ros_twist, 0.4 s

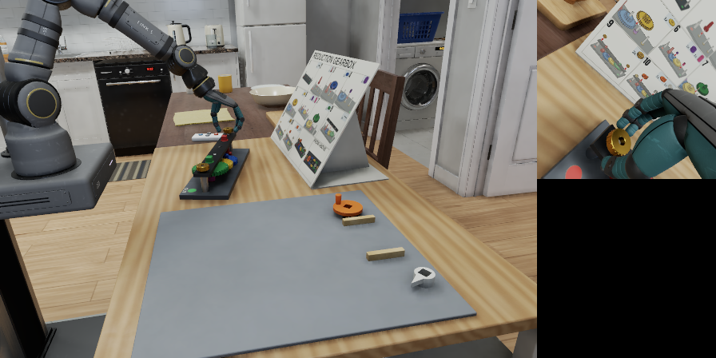R 504 117 80, -2 0 -100, 99 -11 -2, 34, tips 13 16 104, 20 63 106, 6 63 105. Base. Camera 443 -945 363, 15 91 -39, 98 -18 -4

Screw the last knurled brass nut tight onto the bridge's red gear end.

twist: {linear: {x: 0.001, y: -0.001, z: 0.001}, angular: {x: -0.01, y: -0.01, z: 1.05}}
gripper: {position: 0.034}
thumb: {thumb_x: 0.000, thumb_y: 0.000, thumb_z: 0.000}
index: {index_x: 0.000, index_y: 0.000, index_z: 0.000}
middle: {middle_x: 0.000, middle_y: 0.000, middle_z: 0.000}
cmd_vel: {linear: {x: 0.000, y: 0.000}, angular: {z: 0.000}}
